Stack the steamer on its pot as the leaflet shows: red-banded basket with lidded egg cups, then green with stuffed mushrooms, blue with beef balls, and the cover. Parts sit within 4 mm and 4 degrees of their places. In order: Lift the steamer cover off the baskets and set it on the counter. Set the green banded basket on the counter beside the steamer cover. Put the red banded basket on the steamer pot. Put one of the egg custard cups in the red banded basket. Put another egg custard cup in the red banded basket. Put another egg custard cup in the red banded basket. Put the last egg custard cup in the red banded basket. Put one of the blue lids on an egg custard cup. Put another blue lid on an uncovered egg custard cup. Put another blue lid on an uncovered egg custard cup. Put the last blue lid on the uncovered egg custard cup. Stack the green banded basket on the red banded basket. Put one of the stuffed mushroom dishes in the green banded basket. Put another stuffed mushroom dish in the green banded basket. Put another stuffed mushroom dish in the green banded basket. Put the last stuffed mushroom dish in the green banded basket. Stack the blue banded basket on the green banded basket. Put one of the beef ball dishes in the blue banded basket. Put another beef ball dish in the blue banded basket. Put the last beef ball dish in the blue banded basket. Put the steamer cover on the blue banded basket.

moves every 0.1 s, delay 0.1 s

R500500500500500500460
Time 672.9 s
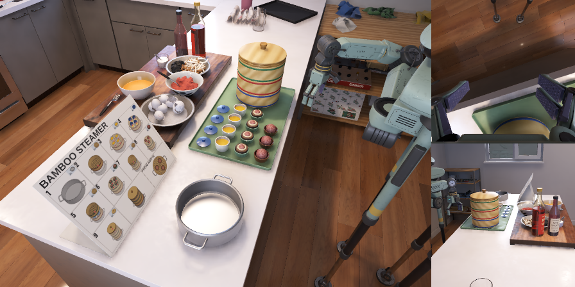C543 R607680519500600500433500426120e695638527

R499496501500500501460
R498489503501499502460
R495477507503498503460
R492465511505496505460
R489454514506495507460e495487496
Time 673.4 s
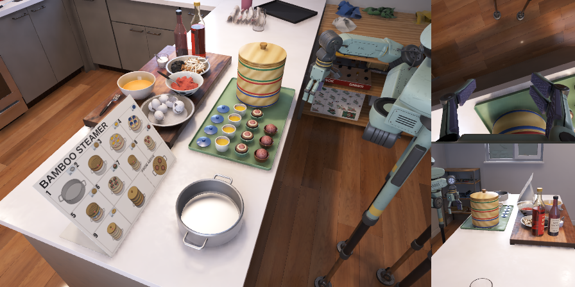C543 R605674521496600503435500424097e695637527

R488448516506495508460e492489498
R487444517507495509464e488492502
R487444517507494509500e487491502
R487445517507494509500e483492504
R487444517507495509500
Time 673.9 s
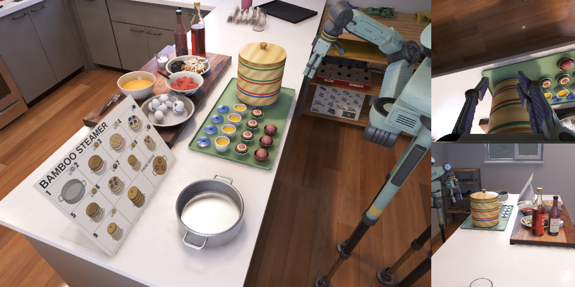C543 R599647529481597513443500418052e690632527

R487447517506495509500
R488451515506495509500
R490462512505496507500e484494502
R494476508503498504500
R496488505501499502500
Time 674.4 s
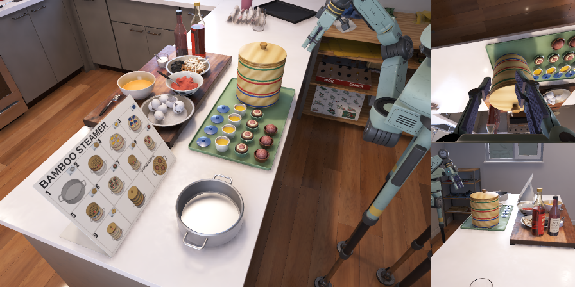C543 R594622536467592519450500414048e681627527

R498493503
R499497501501500501500
R500499500
hold
hold
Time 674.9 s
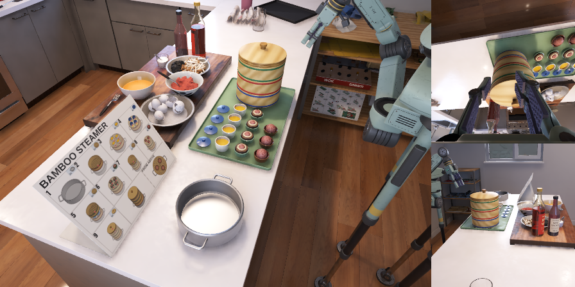C543 R593620537465591520450500413048e680627528

hold
hold
Re494506506
Re490509509
hold
hold
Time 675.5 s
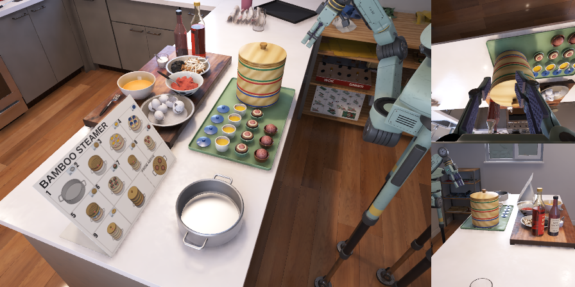C543 R593620537465591520450500413048e678628529

hold
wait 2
B504502500
B514506500
B528513500
B541519500
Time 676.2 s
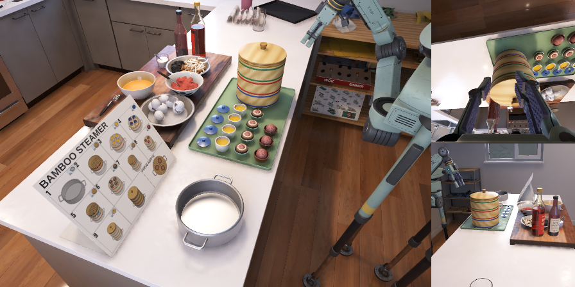C543 R592619538465591520450500413048e675629530

B550523500
B554525500
B552524500
B544520500
R501499500 B533515500
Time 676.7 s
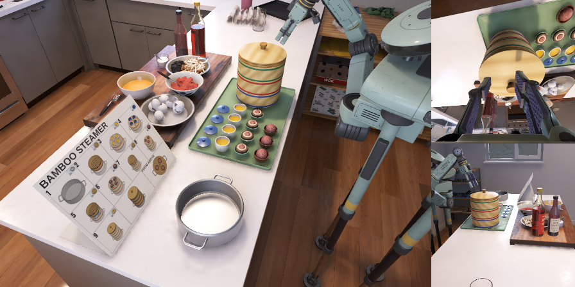C543 R565620546465592520450500413048e649629538

B519508500
hold
hold
hold
hold
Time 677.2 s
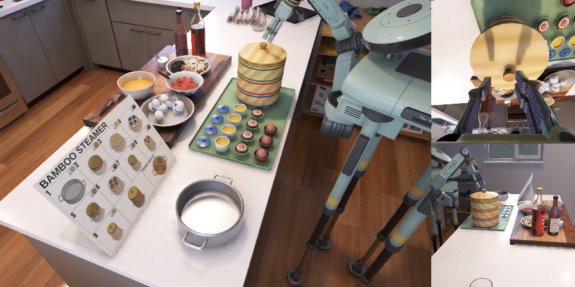C543 R556620549465592520450500413048e639629542

hold
hold
hold
R496502498499499499500
R491506497499497497500
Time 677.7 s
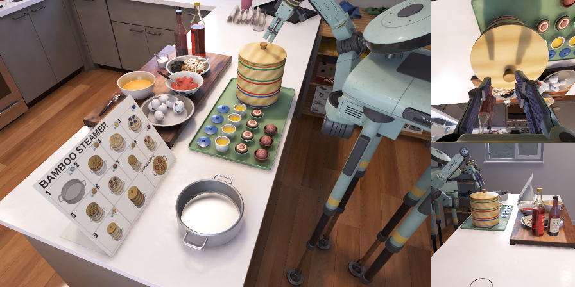C543 R556620549465591520450500413048e640629541

R486513497498496496500
R484518498498496496500
R488518499
R493515501500499499473
R497508501
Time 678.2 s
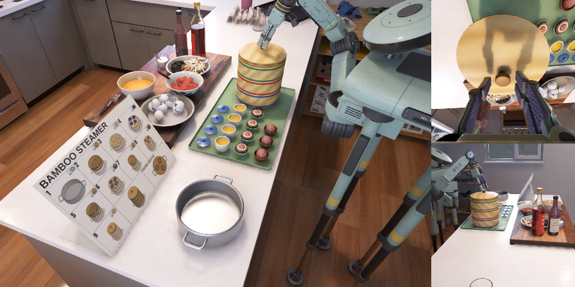C543 R549627548469594516455500411048e635630544

R498504501
hold
hold
hold
R500499500
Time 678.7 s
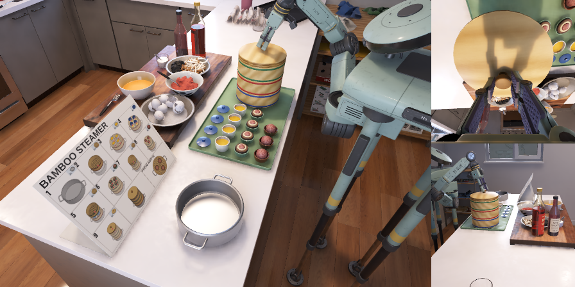C543 R549629548469594516455500411031e635631544

R500494500
R501489500
R501486499
R500486499
R500491500
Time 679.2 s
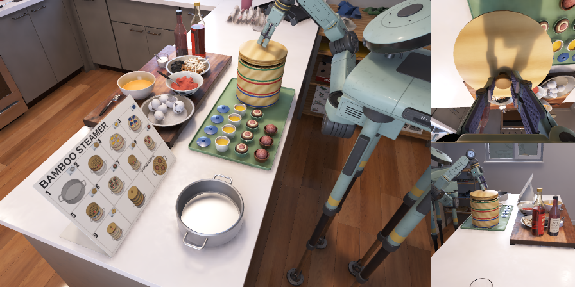C543 R549625548469594516455500411031e634629544

hold
R500499500500500500500
hold
R500500500
R503500505500502500500
R506499511500505500500
R512499521500511500500
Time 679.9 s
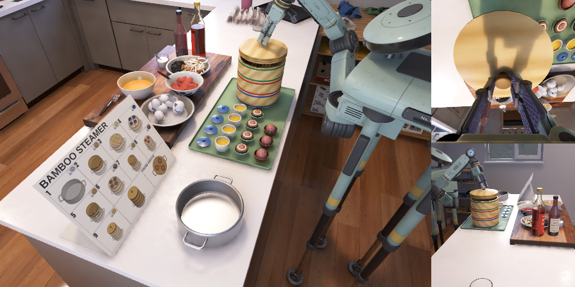C543 R549623549469594516454500411031e633628543

R517499530500515500500
R521499537500518501500
R523499540500520502500
R523499540501520503500
R524499541502520503500
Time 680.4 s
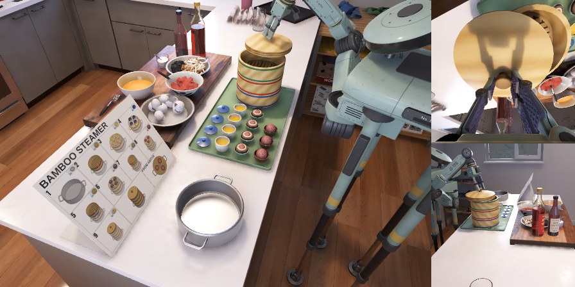C543 R558623564473594523433499426031e639628541

R524499541502520503500
R523500540501520503500
R523503541501520503500
R522507540500520501500e503504501
R522513539499520498500e497505504
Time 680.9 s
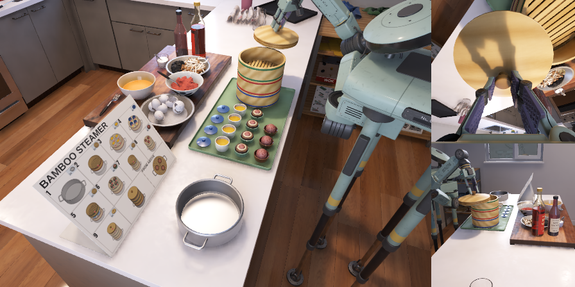C543 R570623585478592533411496454031e645628539

R521520538498519496500e495504504
R521526538498519496500
R522530539498519497500
R522533540499520498500
R522534540500520499500
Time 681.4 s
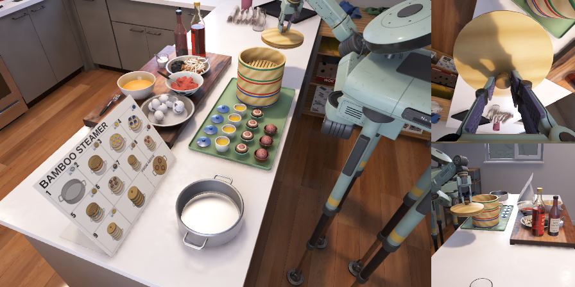C543 R582634606495594534401499488031e643631542

R523534541500520499500
R523534541500520500500
R522534540501520500500
R522536541501520500500
R522536541501520500500
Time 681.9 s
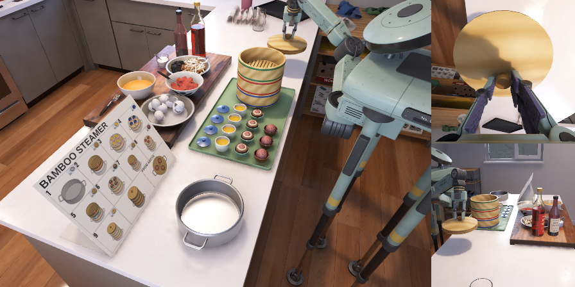C543 R595652626508594533403500524031e641637546

R521536539501519500500
R520537536501518500500
R518539532501516500500
R512536524501511500500
R506529514501506499500
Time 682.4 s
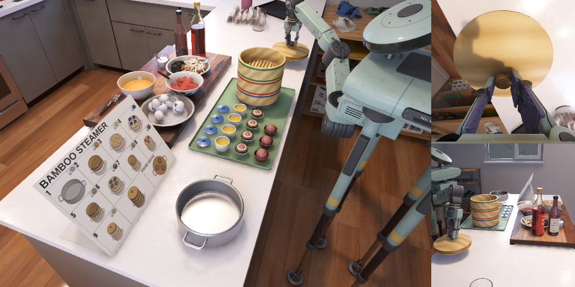C543 R606671645518594528416500555031e630645551

R501519505
R500512501500501500515
R499505500
hold
R499501500
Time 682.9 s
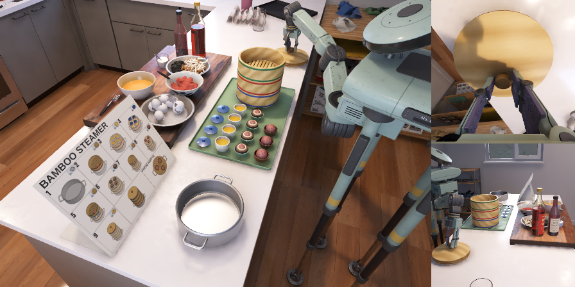C543 R608681649521594527420500560034e629650553

hold
hold
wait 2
R499493499
R498485496500501500500
R494475485499502501500
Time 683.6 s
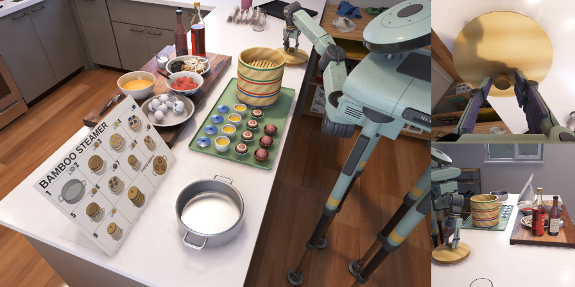C543 R608680649520594527420500560046e629650553

R490470474498504502478
R485469462496506503500e512488494
R481474454495508503500
R479478450495509503500
R478478448495509504500e516484490
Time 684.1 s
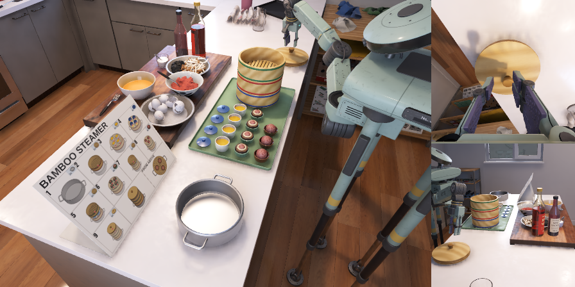C543 R602667635519596522425500566033e633644550

R479478448495509505500e514482489
R479478448496509506500e515480487
R480480451499508509500e521487487
R481480452502507513500
R482479451502507515500
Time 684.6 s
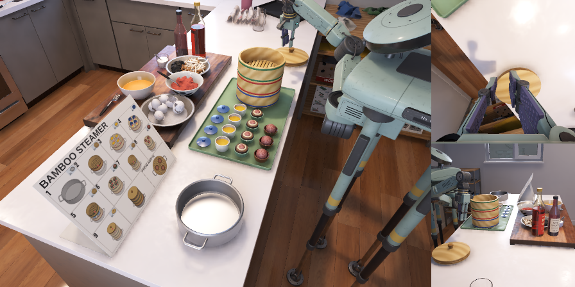C543 R591657611514598516435497576024e643635544

R480478448501508515500
R479478448498508514500
R479479448495507513500
R479479449493506512500
R478480448493507511500
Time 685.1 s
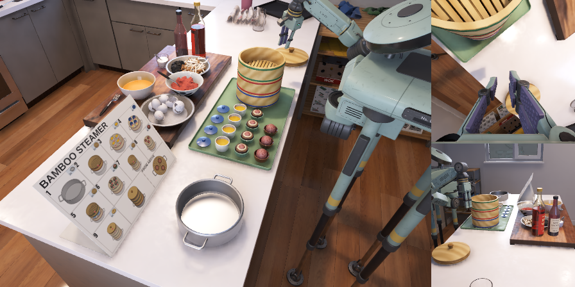C543 R580644583491598518449480584024e653634539

R477483447491507509500e496498501
R476488446490507506500e492498503
R476494446489507503500e487498505
R476497445490508500500e484493503
R475499444491508497500e478491504
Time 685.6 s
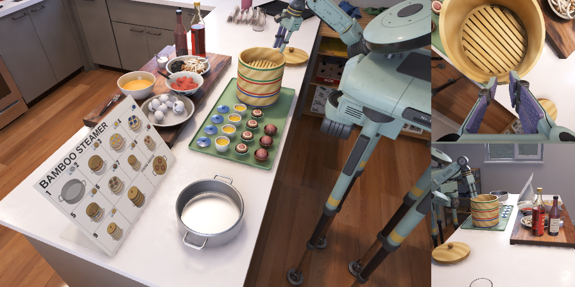C543 R568637556479598507463486592024e651632538

R475499446492508495500e474487503
R477500449494508495500e472487502
R480500455496507495500
R485500467497505498500
R492500481498503500500
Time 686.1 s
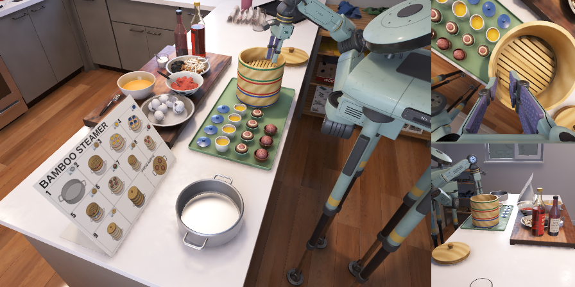C543 R556637530487599498475498597024e639625539

R496500491499502501500
R498499495
R498500497
hold
hold
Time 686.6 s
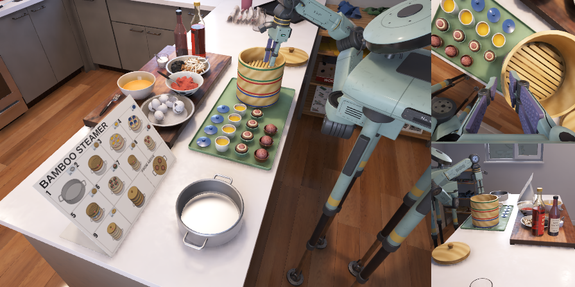C543 R553637524487599497479500598024e638623538

hold
R500506499
R500514498
R500524498
R500530499
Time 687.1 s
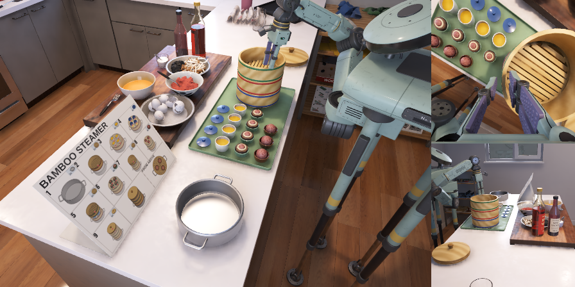C543 R553640524487599497479500598024e638624539

R500527499
R500519500500500500476
R500511500
hold
hold
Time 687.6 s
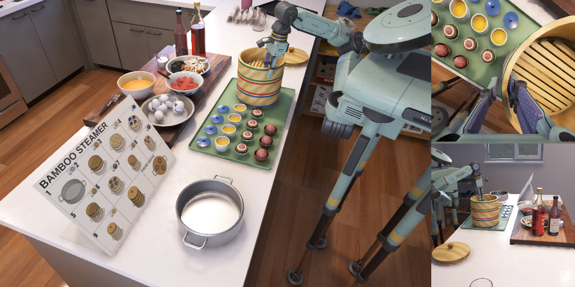C543 R553651524487599497479500598015e641629541

hold
hold
hold
R500495500
R500489499500500501500
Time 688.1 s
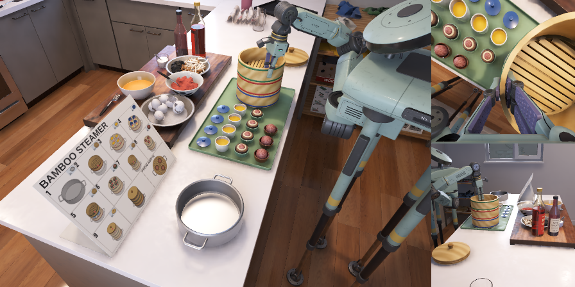C543 R553651524487599497479500598009e641629541

R500486499
R500486500
R500492501
R500496500
hold
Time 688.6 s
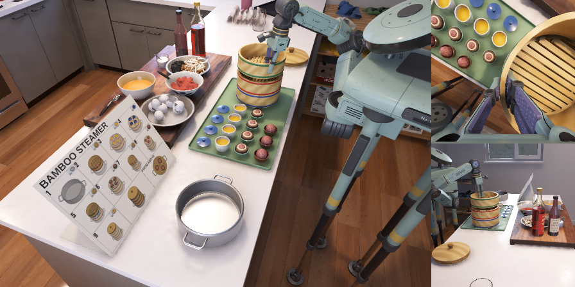C543 R553646523486599496479501598009e640627540

R500499500
R501499501
R504499505501500500500
R508500511
R516500521
R523499530
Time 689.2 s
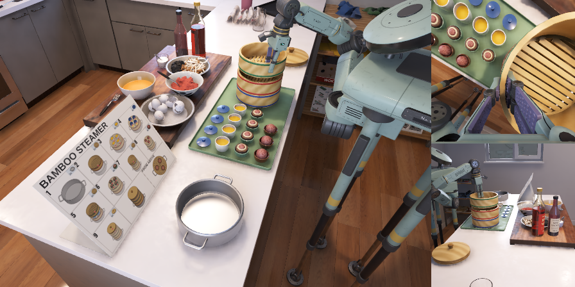C543 R554645525486599497479500598009e641628540

R529499537501501500500
R532499541e525513497
R533500542501501500500e530504489
R534499543501501501500e530501486
R534499543502501502500e528500484
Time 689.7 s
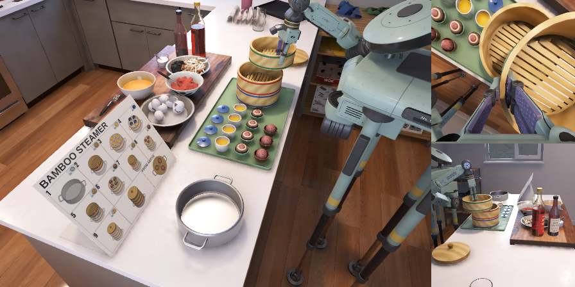C543 R569646544486599497480500598009e653635539

R533501543e524502486
R530507539e518501489
R526515534501501498500e515502491
R520529526e515506493
R514541518500500498500e515515497
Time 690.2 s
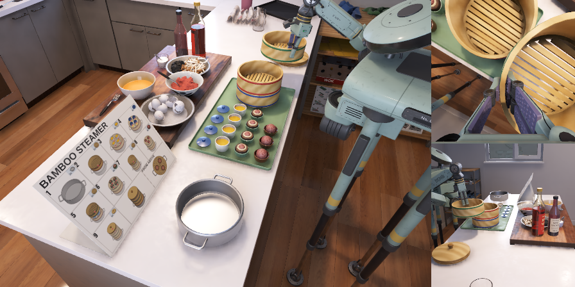C543 R586649564484599498481499598009e664636533

R511548515e516520498
R510550513e517514493
R509549511501501500500e517513492
R508546509e514517496
R505537506e510518499
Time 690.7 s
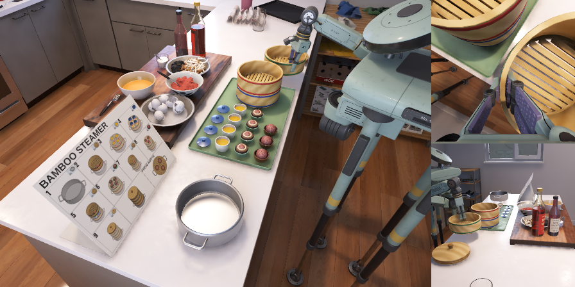C543 R592673572487599497481501598009e673644530

R502526503
R500515501
R500510500500500500515
hold
hold
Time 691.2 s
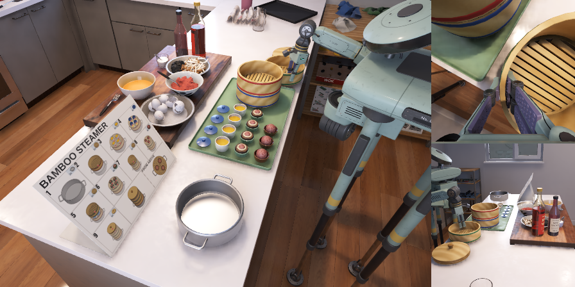C543 R593686574486599497482501598011e675650531

hold
R500500500
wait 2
R500494500
R500485499
R498471497501499500500
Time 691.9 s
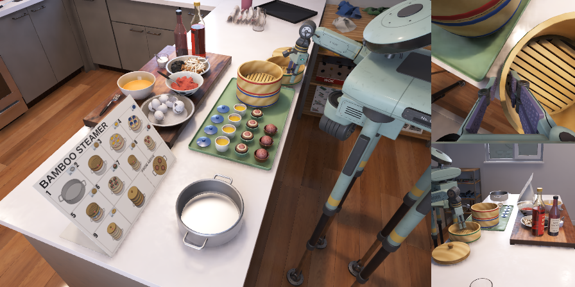C543 R593685574486599497482500598024e676650530

R496459493501498499500
R489456483500496498500
R482459473500493498500
R476462466500491497500e480478505
R475464462501491497500e476485510
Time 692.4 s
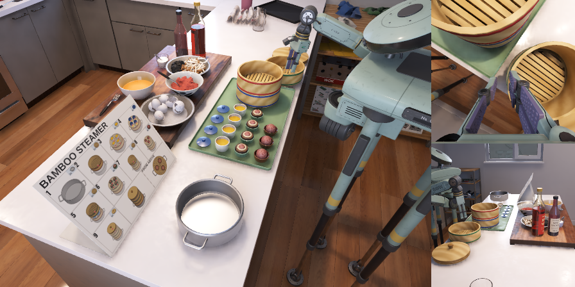C543 R589667567488599497476500597024e670640530

R472471458501490497500e473492515
R471480456501490497500e470496517
R470490455501489496500e470493514
R469497454501489496500e469490511
R470500456501489496500e468491511
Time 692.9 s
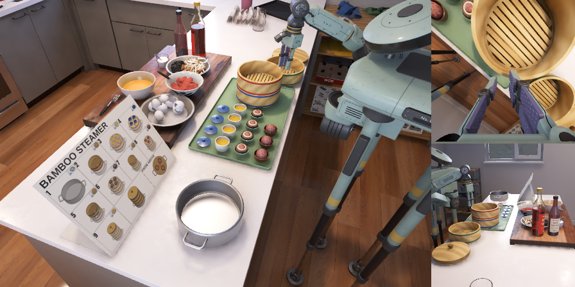C543 R574653546495600499459499591024e657634537

R473501460501490497500
R482501472500493498500
R490500483500496499500
R495500492
R497500496500499500500
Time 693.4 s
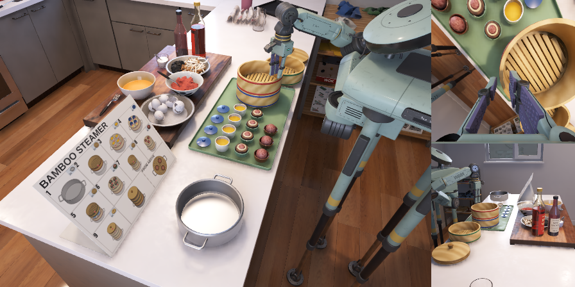C543 R563654529500600500446500584024e644629540

R498500498
hold
hold
hold
R499507499
R498514499
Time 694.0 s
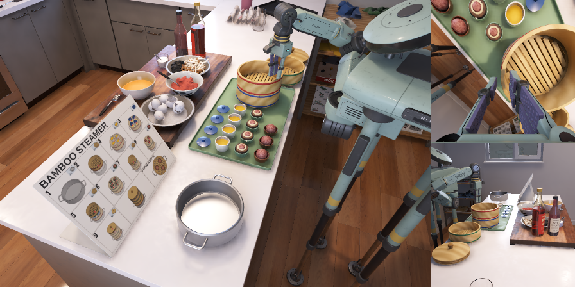C543 R562653528500600500445500584024e643629540

R499524499
R500530500
R500528500
R500520500500500501476
R500510500
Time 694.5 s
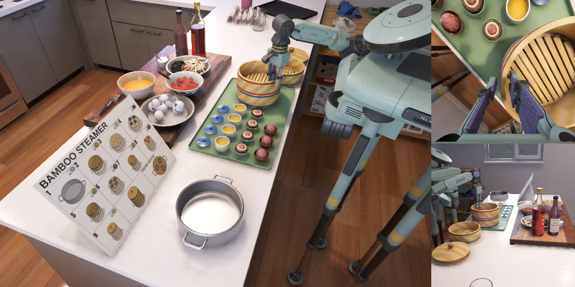C543 R561665527501600500445500584024e645634542

R500504500
hold
hold
R500500500
hold
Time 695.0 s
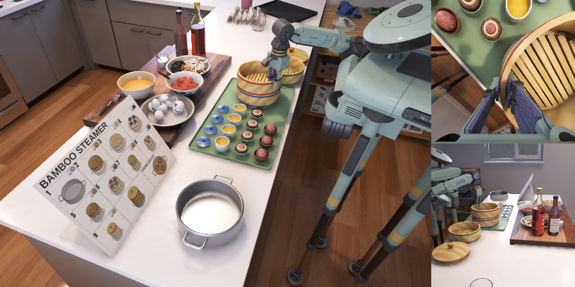C543 R561668527500600500445500584010e646635543

R500495500
R500490500
R500486500
R500486500
R500490500
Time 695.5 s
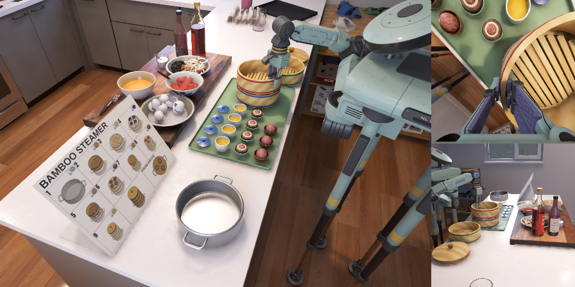C543 R561665527500600500445500584010e645634543

hold
hold
hold
R498500494
R495500486
R491500472
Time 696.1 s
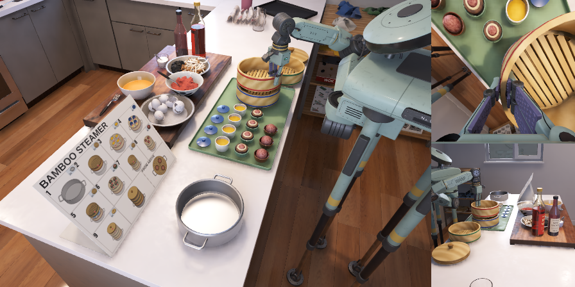C543 R561663527500600500445500584010e644633542

R488499460
R485500452e474486500
R483500447e463492504
R482500445e453497507
R482500445500500501500e448499506
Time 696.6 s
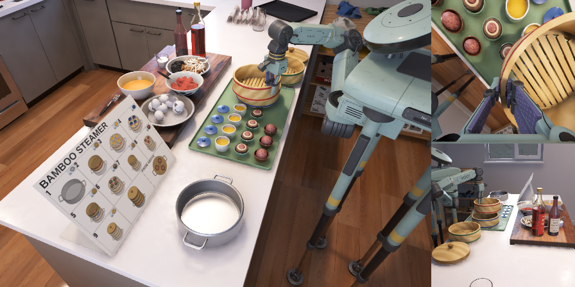C543 R554663506500600501445500584010e633627542

R483500446e440503504
R483501445e438502499
R482501445e434502493
R482500445e433502487
R482500445500500501500e434503481
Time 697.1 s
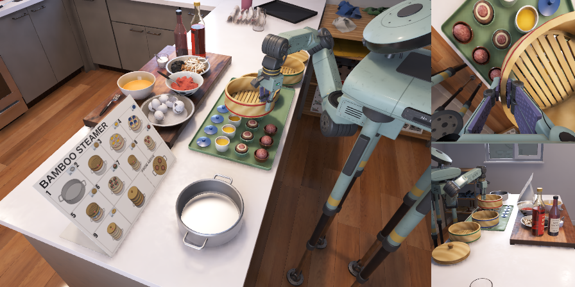C543 R545663478500600501446499584010e602627543

R482500446e439500474
R483500446e440502469
R483500446e442504465
R482501445500500501500e447503461
R482500446e451504457
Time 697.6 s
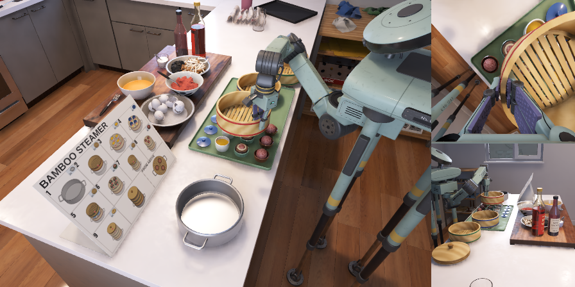C543 R535664450500600501446499584010e569628529

R482500446e456504454
R482501445e465498452
R482501446e468501450
R482500445500501502500e469506447
R482500446e475504447
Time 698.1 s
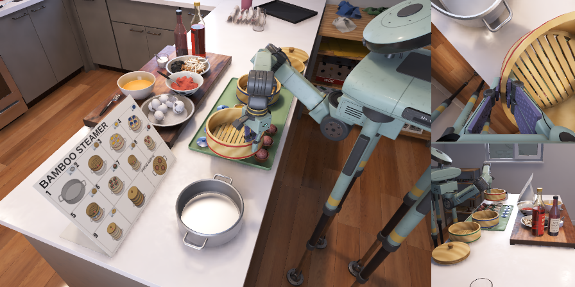C543 R526664422500600501446499584010e547628505

R481501446
R481500445500500501500
R481501446
R482500446
R482500446
